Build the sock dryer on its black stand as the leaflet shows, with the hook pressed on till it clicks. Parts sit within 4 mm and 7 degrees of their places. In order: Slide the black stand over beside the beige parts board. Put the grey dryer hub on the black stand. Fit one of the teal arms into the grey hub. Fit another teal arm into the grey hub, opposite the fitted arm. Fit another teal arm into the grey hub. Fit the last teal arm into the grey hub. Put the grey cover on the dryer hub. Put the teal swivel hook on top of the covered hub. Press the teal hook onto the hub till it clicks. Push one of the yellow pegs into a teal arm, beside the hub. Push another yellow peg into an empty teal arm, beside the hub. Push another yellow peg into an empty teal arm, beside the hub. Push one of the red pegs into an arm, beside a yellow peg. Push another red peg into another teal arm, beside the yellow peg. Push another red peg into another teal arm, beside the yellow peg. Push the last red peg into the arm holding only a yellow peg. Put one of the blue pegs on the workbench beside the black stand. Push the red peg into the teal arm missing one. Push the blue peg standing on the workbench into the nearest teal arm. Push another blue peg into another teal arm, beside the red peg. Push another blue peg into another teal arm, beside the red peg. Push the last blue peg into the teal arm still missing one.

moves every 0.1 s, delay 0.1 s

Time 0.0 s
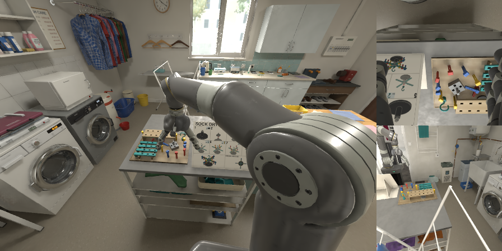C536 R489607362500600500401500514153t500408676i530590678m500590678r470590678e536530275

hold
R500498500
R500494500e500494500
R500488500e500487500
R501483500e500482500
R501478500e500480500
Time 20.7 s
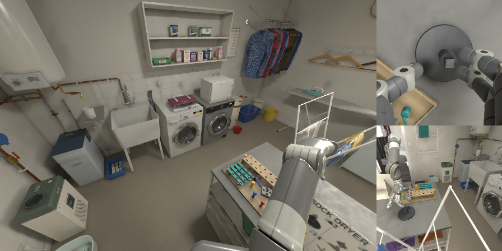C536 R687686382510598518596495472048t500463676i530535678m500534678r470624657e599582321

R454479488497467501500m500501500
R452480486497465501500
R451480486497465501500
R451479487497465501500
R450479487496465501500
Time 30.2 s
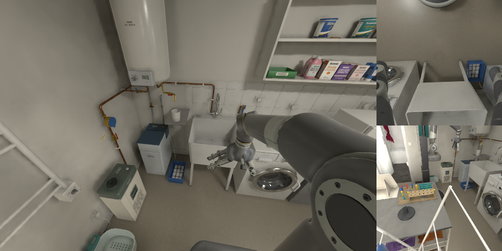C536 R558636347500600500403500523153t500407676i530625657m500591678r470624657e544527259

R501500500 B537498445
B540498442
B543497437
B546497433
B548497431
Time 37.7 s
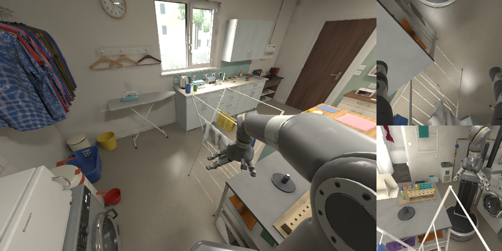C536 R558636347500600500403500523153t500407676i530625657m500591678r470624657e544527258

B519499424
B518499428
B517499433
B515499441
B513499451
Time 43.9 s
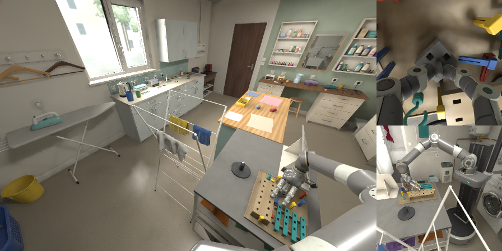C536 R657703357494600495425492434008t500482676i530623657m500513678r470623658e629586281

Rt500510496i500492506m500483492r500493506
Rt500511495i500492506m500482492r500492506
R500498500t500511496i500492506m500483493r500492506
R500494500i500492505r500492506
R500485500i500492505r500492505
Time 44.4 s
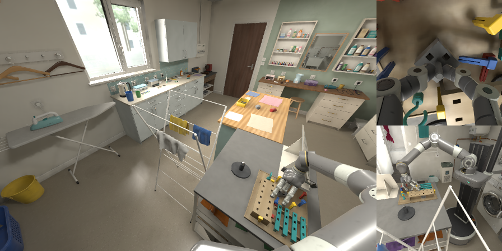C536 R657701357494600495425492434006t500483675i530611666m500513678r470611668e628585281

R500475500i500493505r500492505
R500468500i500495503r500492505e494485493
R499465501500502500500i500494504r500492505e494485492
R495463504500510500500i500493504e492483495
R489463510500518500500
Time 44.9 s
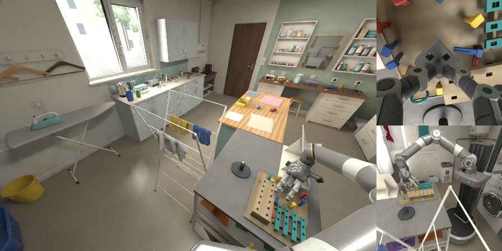C536 R655682359494600496418493443006t500483675i530602672m500513678r470600674e625576278

R477473521500524500500i500494503
R465484531499528500500i500494503
R458492538499530500500
R455495542500532501500
R454496542500533501500e486498526
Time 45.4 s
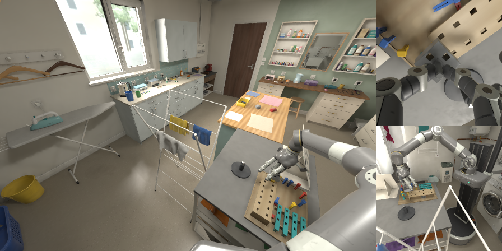C536 R635675378492600499400492496006t500483675i530595676m500513678r470600675e617570288

R454495542500533500500e484498527
R453495542500533500500e480497528
R454495541501532500500e479498528
R460496536501529500500e481499525
R468499528500523500500e484501521
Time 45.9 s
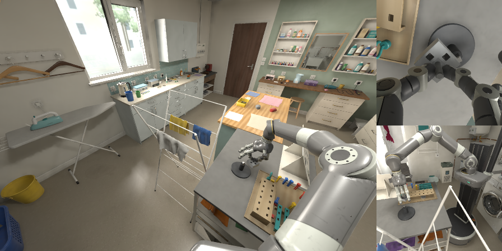C536 R612673398493600503413492550006t500483675i530595676m500513678r470600675e606570304

R480505519501514500500
R490511509501506500500
R497513503
R499511500
R500507500
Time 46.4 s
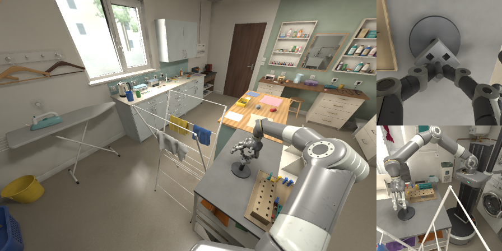C536 R606679404494600505421492561006t500483675i530595676m500513678r470600675e604572309

hold
hold
hold
R499503500
R499508500
R500512500
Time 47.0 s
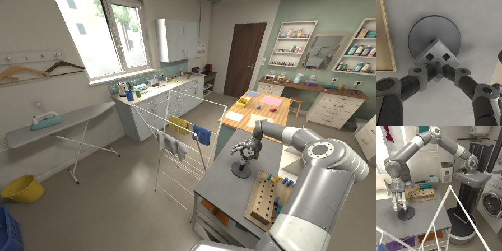C536 R606680404494600505421492561006t500483675i530595676m500513678r470600675e604573310

R500513500
R500511500
R500509500
hold
R500501499500501500500t500508497m500487495
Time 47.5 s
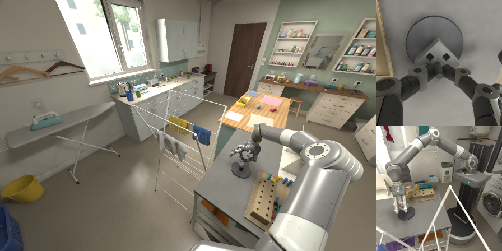C536 R606686404494600505421492560006t500483675i530595676m500513678r470600675e605576311

Rt500503499m500495498
R500500500t500499500m500501500
Rt500498500m500502500
Rt500497500m500503500
Rt500496500m500504500
Rt500494500i500514493m500506500r500512493
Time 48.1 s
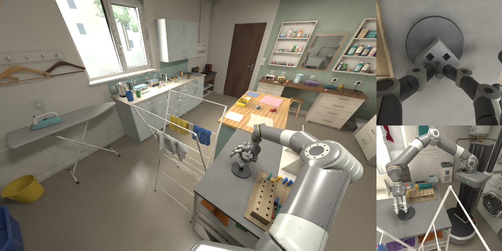C536 R606686404494600505421492561012t500481676i530595676m500516678r470600675e605576311

Rt500497500i500517491r500515491
Ri500516490r500513491
Ri500516489m500501500r500507494
Ri500512491r500506496
Ri500509493r500508494
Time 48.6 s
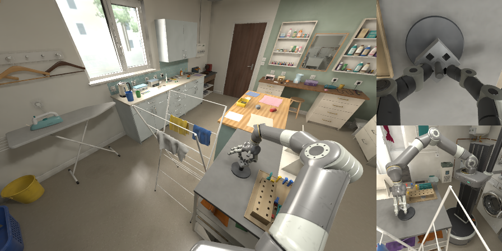C536 R606686404494600505421492561021t500477676i530619662m500521678r470612668e605576311

Ri500503497r500505496
Ri500505496r500507494
Rr500506494
R500498500t500498500i500503497m500502500
R500488500r500503497
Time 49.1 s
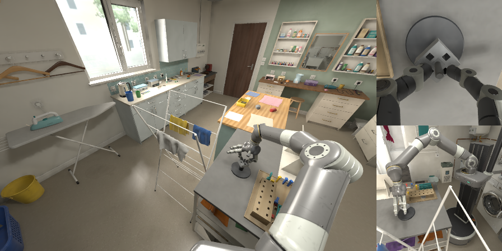C536 R606686404494600505421492561021t500477676i530624657m500521678r470622659e605576311

R500477499500501500500
R501471497500509500500
R503471493500518500500e495482487
R506478484500523500500
R511488474500525500500
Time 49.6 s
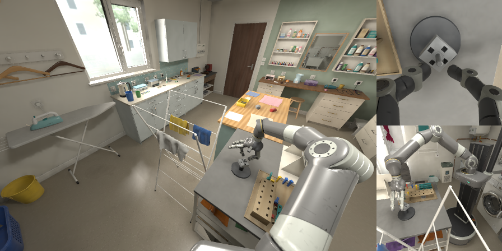C536 R607673401495600506434492575025t500475676i530625657m500523678r470625657e602566304

R515498465500529500500
R517506459499534501500
R518509457499535501500
R519510456500535500500
R518509456500536500500e493482478
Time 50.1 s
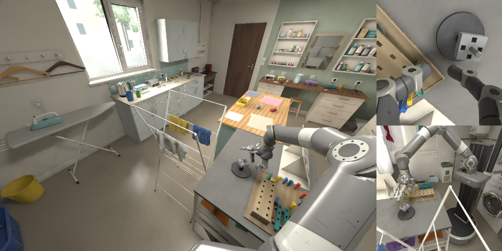C536 R617675378500600508497492600025t500475676i530625657m500523678r470625657e599553290

R518509457499536500500e493485481
R519510457499536500500
R519510457500536500500
R518509457500535500500
R518509457499535500500
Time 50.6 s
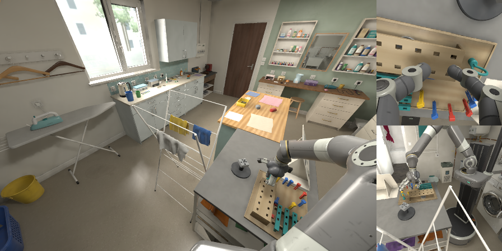C536 R627680356505600507557492582025t500475676i530625657m500523678r470625657e594546282

R519509458499536500500
R519509459500535500500
R519509457500535500500
R519509457499536500500e500498492
R519509458499536500500
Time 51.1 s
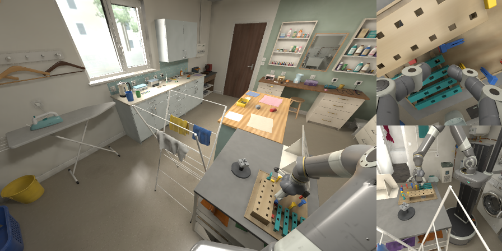C536 R637685332507600503596492526025t500475676i530625657m500523678r470625657e592543277

R519510458500535500500
R519509458500535500500
R518509458499535500500
R517509463499531500500
R514509470499525500500
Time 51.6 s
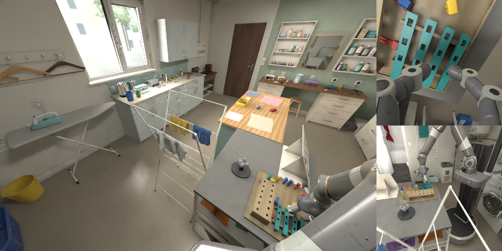C536 R648690309506600497591493459025t500475676i530625657m500523678r470625657e594544275

R509511480499515499500
R504514490500506499500
R501514497500502500500
R501511499
R500506501
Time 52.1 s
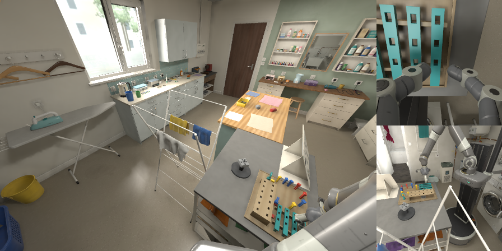C536 R651697301505600496580493441025t500475676i530625657m500523678r470625657e598547276

hold
hold
hold
R500508499
R501515499
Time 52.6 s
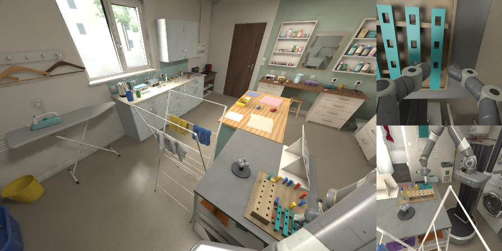C536 R651698301506600495580493441025t500475676i530625657m500523678r470625657e599548277

R503514498
R504509496
R504506495
R504506496
R502507499
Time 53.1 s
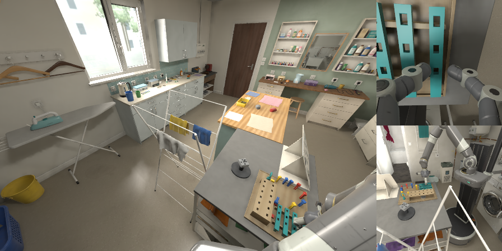C536 R653704300506600495580493441025t500475676i530625657m500523678r470625657e604552278

R500506501
R499503501
hold
hold
Rt500505500m500494500
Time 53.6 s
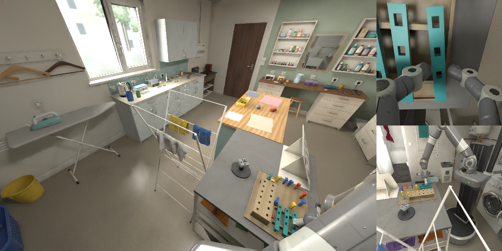C536 R653707300506600495580493441025t500475676i530625657m500523678r470625657e604553279

R500500500
Rt500505500m500494500
Rt500501500m500498499
Rt500512495i500496503m500480491r500496503
Rt500523489i500493506m500464481r500494505
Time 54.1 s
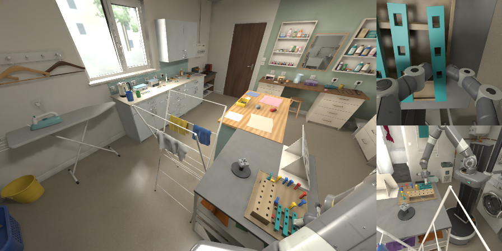C536 R653707300506600495580493441017t500478676i530624657m500519678r470625657e604553279

Rt500531484i500492506m500455472r500492506
R500498500i500492506m500456474r500492506e501499496
R500493500500499500500i500492506r500492506
R499483501500495500500t500529486i500492505r500492505
R496473505500489500500i500492505r500492505
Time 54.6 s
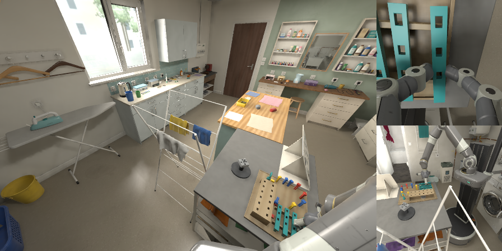C536 R653703300506600496583493444013t500481675i530611667m500517677r470612666e602551277

R490469514500483500500i500492505r500492505
R482472526500477500500i500492505m500456473r500494504
R474480539499472500500i500492505r500494504
R468487548499469500500i500491504r500493504
R466490551500468501500i500493503r500493504
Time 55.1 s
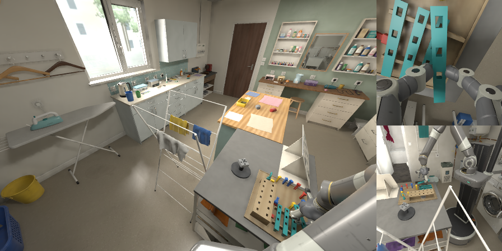C536 R644691314508600498598492481013t500481675i530600674m500517677r470603672e592543277

R467490551500468501500r500493503e494499508
R468489551500468500500e495500508
R466489551500468500500
R466489551500468501500
R467489552500468501500
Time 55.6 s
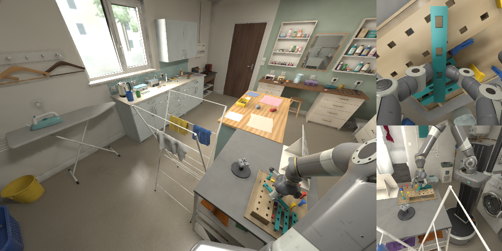C536 R623684345507600503587492549013t500481675i530595676m500517677r470594676e588543282

R467490551500468501500
R467490551500468500500
R467489551501468500500
R467489551501468500500
R467489551500468500500e507515522
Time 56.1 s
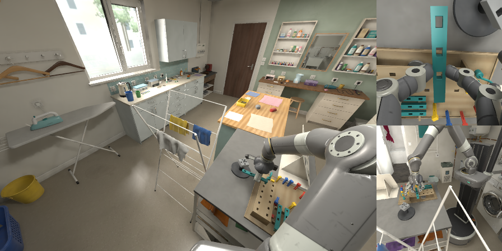C536 R606678371505600506547493588013t500481675i530595676m500517677r470594676e589548293

R468489551500468500500
R471490548501471500500
R473493542501475500500
R479499530500481500500
R488505519500489500500
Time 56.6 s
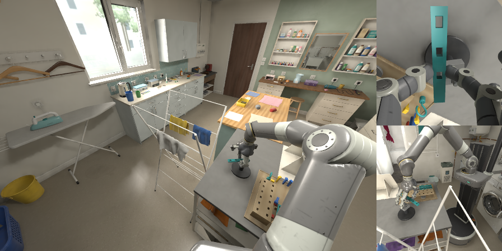C536 R589674397501600507494493600013t500481675i530595676m500517677r470594676e590558307

R494511510501495501500
R498515503
R500516500
R501513499
R501507499
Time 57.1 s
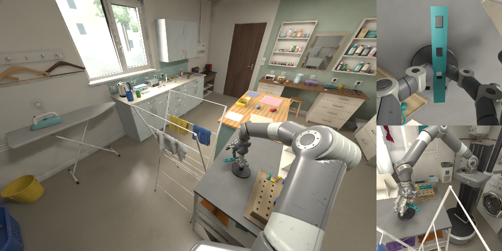C536 R587681401500600507486493599013t500481675i530595676m500517677r470594676e591562311

R500502499
hold
hold
R499502500500503501500
R498504500499506501500
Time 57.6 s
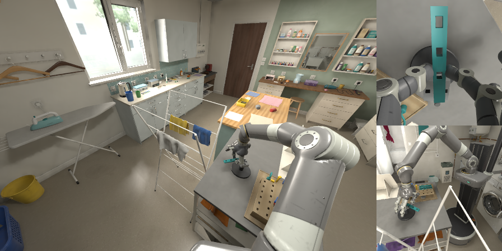C536 R587682401499600507488493599013t500481675i530595676m500517677r470594676e591562311

R499504500
R499504500
R500505499
R501506500
R501505500
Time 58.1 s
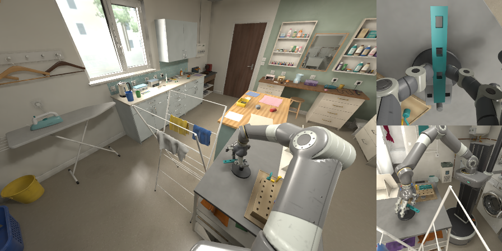C536 R587685401499600507492493599013t500481675i530595676m500517677r470594676e591564313

R501504500
hold
hold
hold
R501503500500500503500
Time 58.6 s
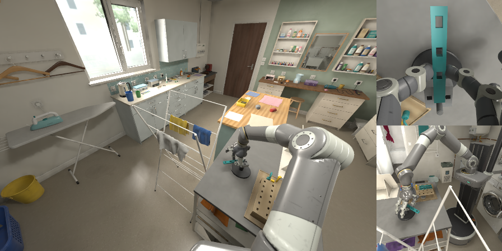C536 R587686401499600507492493599013t500481675i530595676m500517677r470594676e592564313

R502506500500500506500
R502508500
R501508500
R500505500
Rt500522490m500465482
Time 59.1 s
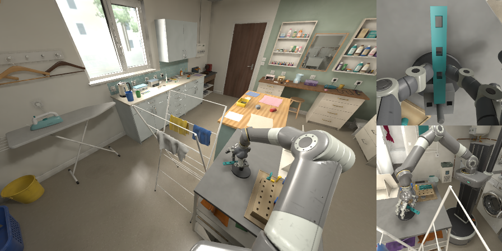C536 R587690401494600506492493599013t500481675i530595676m500517677r470594676e595567313

Rt500508497m500487495
R500500500t500499500m500501500
Rt500498500m500502500
Rt500497500m500502500
Rm500502500
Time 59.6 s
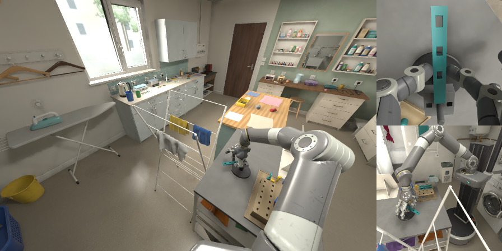C536 R587690401494600507492493599019t500478675i530595676m500520678r470594676e595568313

Rt500498500i500502499m500502500r500502499
Ri500505498r500506498
Ri500514493m500502500r500514493
Rt500499501i500520488r500517490
Rt500498501i500518488r500516490
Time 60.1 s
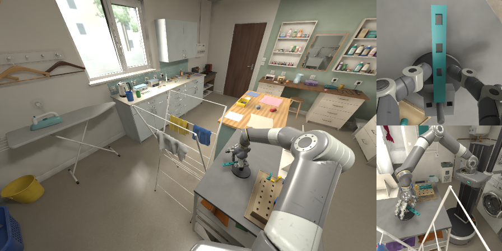C536 R587690401494600507492493599024t500476676i530611667m500523678r470610668e595568313

Ri500514490m500501500r500514490
Ri500510493r500511492
R500498500500501500500i500506495r500508494
R500487499500504500500e500495494
R501476497500508500500i500502498
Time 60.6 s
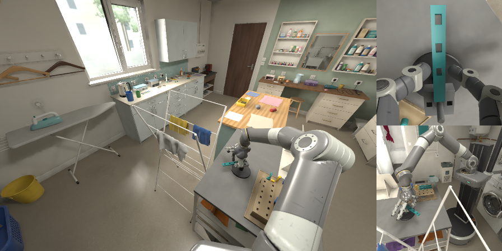C536 R587686400494600507496493600026t500475676i530621660m500523678r470624658e595566312

R506473490500514500500i500505496
R511477481500519500500r500501499
R519489467499525500500i500502498
R526500455499530500500
R529506450500533500500r500502498
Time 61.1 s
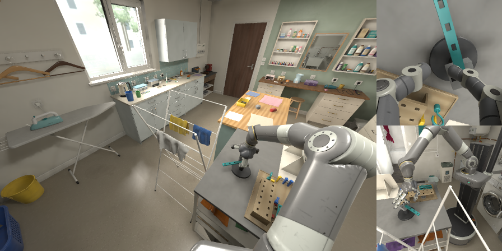C536 R596679386498600508536493593026t500475676i530625657m500523678r470623659e591553300

R530507449499534499500
R530508449499534499500
R530508449499534500500e495486479
R530508448499534500500e497489481
R531509448499534500500
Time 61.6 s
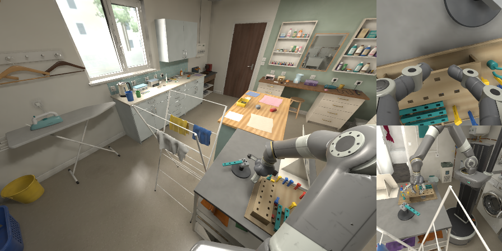C536 R613683358504600507586493551026t500475676i530624657m500523678r470623659e587544287

R530509449499535500500
R530508449498535499500
R531508449498534500500
R531507449499534500500
R531508449499534500500
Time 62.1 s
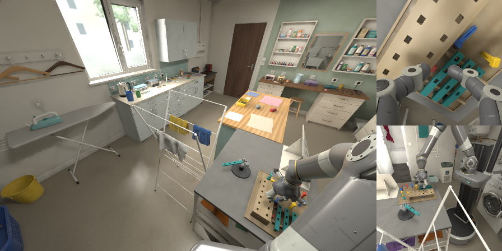C536 R632689326507600501597493479026t500475676i530624657m500523678r470623659e587541280

R530508451499533500500e509502491
R526508457498528500500e510503492
R521508465498523500500
R513510479499514499500
R506513490500505499500
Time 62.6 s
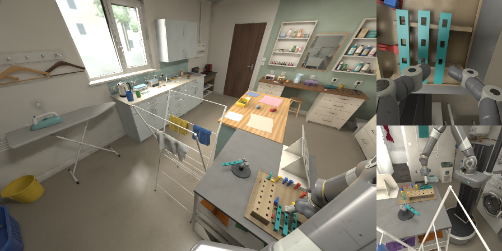C536 R643693308506600497580493441026t500475676i530624657m500524678r470623659e592543277

R502514496
R501512499
R500506501
hold
hold
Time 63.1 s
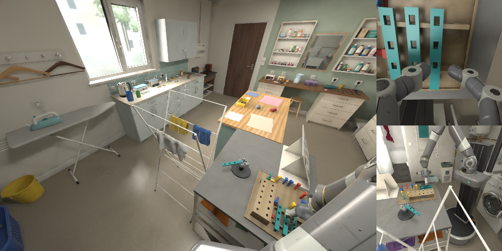C536 R644698307506600497580493440026t500475676i530624657m500524678r470623659e595546278

hold
R500509500500501500500
R500516499
R503515498
R505509496
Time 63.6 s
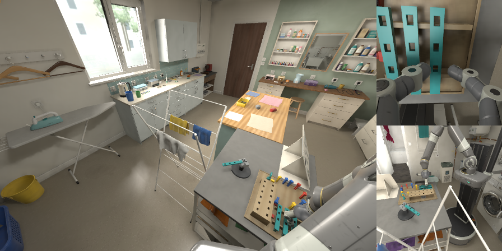C536 R644703306506600497579493440026t500475676i530624657m500524678r470623659e598549280

R505506495
R505505496
R503506499
R500507500
hold
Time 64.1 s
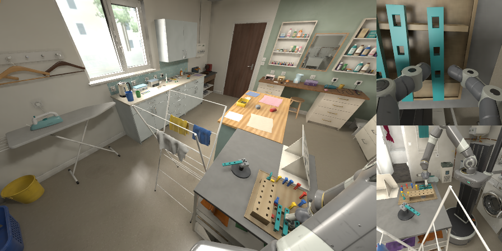C536 R646707305506600497579493440026t500475676i530624657m500524678r470623659e601551281

hold
hold
Rt500505500m500495500r500502498
hold
Rt500505500m500495500
Rt500505500m500495500
